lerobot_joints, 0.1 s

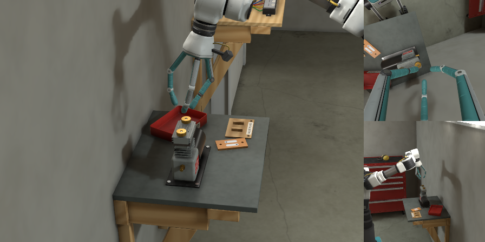R joints 123 22 -98 102 101 -78 47, 628 42 1064, 26 11 -96, 81 52 28, 38, tips 0 -25 200, 22 12 199, -22 12 199. Torso joints 279. Base. Camera 567 1456 1832, 4 -87 -50, -100 -3 -4
{"j1.pos": 122.9, "j2.pos": 21.8, "j3.pos": -98.4, "j4.pos": 101.8, "j5.pos": 101.2, "j6.pos": -77.8, "j7.pos": 46.9, "grip.pos": 22, "thumb_x.pos": 0.0, "thumb_y.pos": -25.3, "thumb_z.pos": 199.6, "index_x.pos": 21.8, "index_y.pos": 12.4, "index_z.pos": 199.4, "middle_x.pos": -21.9, "middle_y.pos": 12.4, "middle_z.pos": 199.4, "t1.pos": 279.4, "forward.pos": 0.0, "left.pos": 0.0, "turn_left.pos": 0.0}

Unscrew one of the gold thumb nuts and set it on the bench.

{"j1.pos": 123.4, "j2.pos": 19.4, "j3.pos": -101.0, "j4.pos": 96.7, "j5.pos": 106.1, "j6.pos": -78.7, "j7.pos": 75.6, "grip.pos": 22, "thumb_x.pos": 0.0, "thumb_y.pos": -25.4, "thumb_z.pos": 199.8, "index_x.pos": 22.6, "index_y.pos": 13.3, "index_z.pos": 199.8, "middle_x.pos": -22.6, "middle_y.pos": 13.2, "middle_z.pos": 199.8, "t1.pos": 279.0, "forward.pos": 0.0, "left.pos": 0.0, "turn_left.pos": 0.0}
